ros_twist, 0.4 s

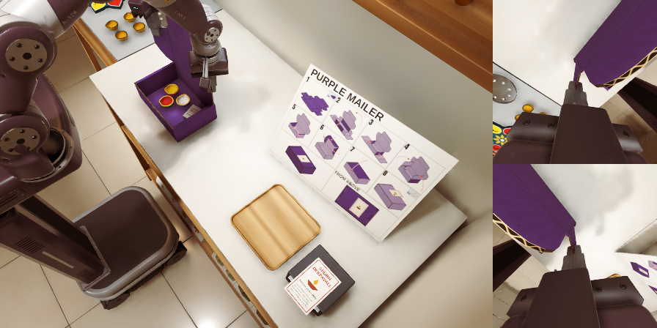R 498 -153 196, 4 11 -99, 87 -49 -2, 2. L 499 139 197, 5 -11 -99, -87 -50 1, 2. Base. Camera 167 -734 917, 30 39 -87, 78 -62 -1

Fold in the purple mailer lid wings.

right_twist: {linear: {x: -0.025, y: 0.019, z: 0.005}, angular: {x: -0.02, y: 0.00, z: -0.72}}
right_gripper: {position: 0.000}
left_twist: {linear: {x: -0.025, y: -0.021, z: 0.004}, angular: {x: 0.02, y: 0.00, z: 0.72}}
left_gripper: {position: 0.000}
cmd_vel: {linear: {x: 0.000, y: 0.000}, angular: {z: 0.000}}
